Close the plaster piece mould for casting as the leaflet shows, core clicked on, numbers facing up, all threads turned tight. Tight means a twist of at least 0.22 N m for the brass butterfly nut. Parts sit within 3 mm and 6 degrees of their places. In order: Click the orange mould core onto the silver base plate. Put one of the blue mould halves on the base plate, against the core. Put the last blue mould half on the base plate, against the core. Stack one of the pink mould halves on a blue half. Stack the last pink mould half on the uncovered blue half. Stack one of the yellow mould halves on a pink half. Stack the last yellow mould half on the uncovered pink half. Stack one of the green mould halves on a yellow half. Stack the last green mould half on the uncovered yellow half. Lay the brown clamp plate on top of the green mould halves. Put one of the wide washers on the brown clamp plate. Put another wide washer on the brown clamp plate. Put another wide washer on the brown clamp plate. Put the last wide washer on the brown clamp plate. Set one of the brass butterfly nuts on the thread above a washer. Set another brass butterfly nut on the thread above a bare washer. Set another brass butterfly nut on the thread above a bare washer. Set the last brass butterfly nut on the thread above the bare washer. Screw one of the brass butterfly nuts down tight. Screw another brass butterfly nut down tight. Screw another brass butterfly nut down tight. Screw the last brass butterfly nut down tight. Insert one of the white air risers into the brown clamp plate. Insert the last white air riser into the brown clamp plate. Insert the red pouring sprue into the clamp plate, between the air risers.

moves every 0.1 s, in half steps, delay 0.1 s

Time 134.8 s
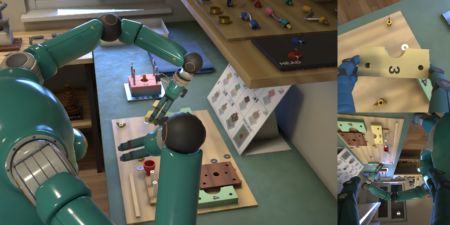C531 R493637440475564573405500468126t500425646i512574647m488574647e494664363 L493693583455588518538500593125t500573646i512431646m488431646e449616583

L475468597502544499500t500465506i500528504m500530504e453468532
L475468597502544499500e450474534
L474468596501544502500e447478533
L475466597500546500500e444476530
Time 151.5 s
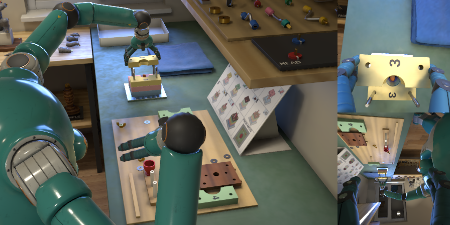C531 R493637440475564573405500468126t500425646i512574647m488574647e494664363 L473684665496589544598496519125t500573646i512431646m488431646e411615603

L498516501
hold
hold
L500512500503500505500t500467507
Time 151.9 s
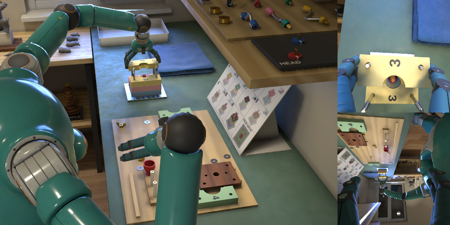C531 R493637440475564573405500468126t500425646i512574647m488574647e494664363 L473686665496589544598496519125t500574646i512432646m488431646e412616603

L500526500506500508500e521504498
L500544500
L500550500
L498542501t500465507i500532504
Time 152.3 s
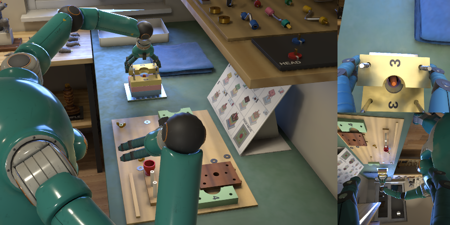C531 R493637440475564573405500468126t500425646i512574647m488574647e494664363 L473695665492588547598499519125t500574645i512432647m488432646e415619603

L500526500
hold
hold
hold
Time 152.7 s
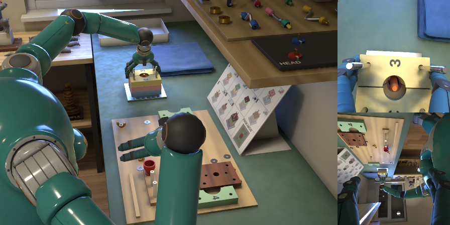C531 R493637440475564573405500468126t500425646i512574647m488574647e494664363 L473698665492588547598498519126t500575645i512431646m488431646e416620603

L500500500t500483505i500516503m500514503
Lt500499500i500500501m500500501
Lt500501500i500498500m500499500
Lt500502499i500498500m500498500
Lt500503499i500497500m500497500
Lt500506496i500491497m500491497
hold
Lt500502499i500495498m500495498
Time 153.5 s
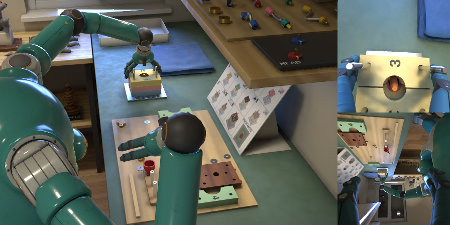C531 R493637440475564573405500468126t500425646i512574647m488574647e494664363 L473698665492588547598498519126t500580642i512424645m488424645e416620603

Lt500499501
hold
hold
hold
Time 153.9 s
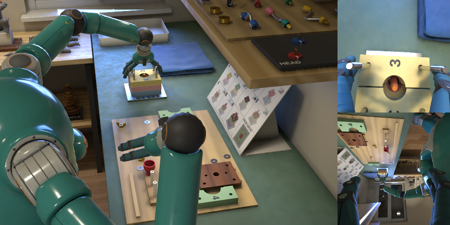C531 R493637440475564573405500468126t500425646i512574647m488574647e494664363 L473698665492588547598498519126t500581642i512421644m488421644e416620603

L500492500
L500480500
L500460500
L500438500
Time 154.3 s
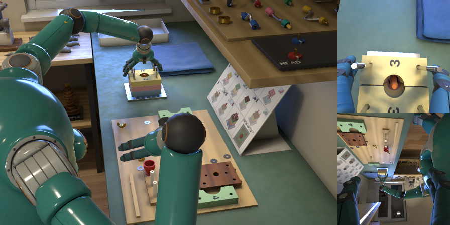C531 R493637440475564573405500468126t500425646i512574647m488574647e494664363 L473693665492588547598498519126t500580643i512421644m488421644e415618603

L504424494
L508422485
L517442467501500502500
L527472446e506476490
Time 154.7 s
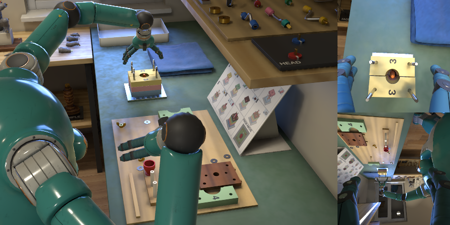C531 R493637440475564573405500468126t500425646i512574647m488574647e494664363 L475678661492588547598498519126t500580643i512421644m488421644e412612602

L539500429e520484490
L545520415e526492489
L548532407
L548536407
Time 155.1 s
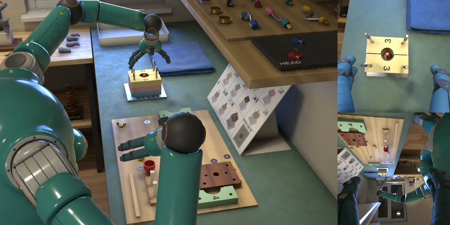C531 R493637440475564573405500468126t500425646i512574647m488574647e494664363 L484681643492588548598499519126t500580643i512421644m488421644e418610600

L549534406
L549536404499502503500
L549534406
L548534407e561506470
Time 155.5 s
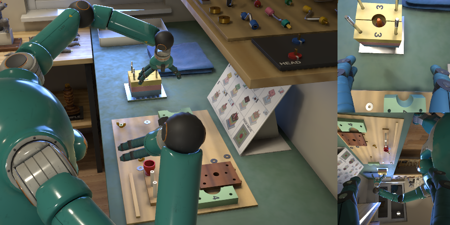C531 R493637440475564573405500468126t500425646i512574647m488574647e494664363 L495689622492587548598500518126t500580643i512421644m488421644e429612596

L546536408
L547536410500500500500
L541538421
L532534439
